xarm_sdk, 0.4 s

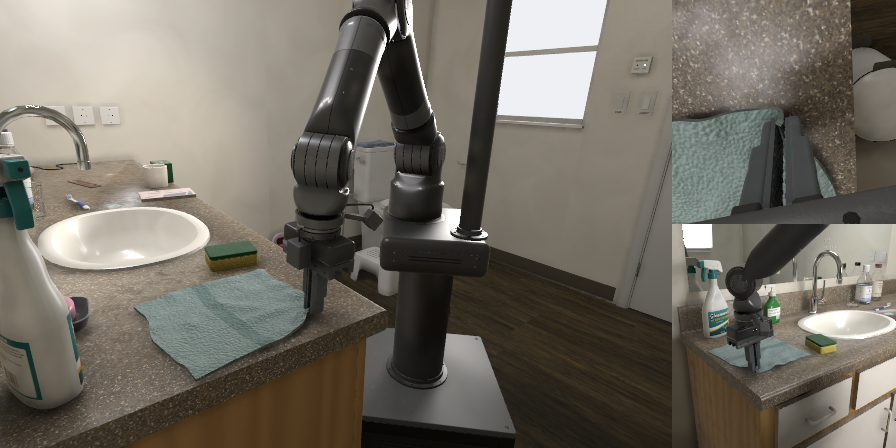R 235 585 834, 6 -6 -100, -76 65 -8, 5. Camera 135 1127 1139, 12 -95 -30, -99 -13 2
arm.set_servo_cartesian([235.2, 585.0, 834.1, -175.2, -0.2, -130.5])
arm.set_gripper_position(39)

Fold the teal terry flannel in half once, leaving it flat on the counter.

arm.set_servo_cartesian([267.4, 551.8, 875.2, -189.9, 0.2, -130.5])
arm.set_gripper_position(50)
